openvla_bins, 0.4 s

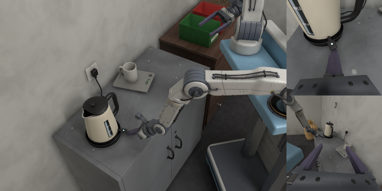R 315 -331 1359, -83 56 0, -46 -69 56, 80. L -70 189 1367, -64 24 73, 44 -67 60, 0. Camera 1128, -8 -69 -72

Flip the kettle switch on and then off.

128 128 128 128 128 128 255 128 123 124 128 128 128 0
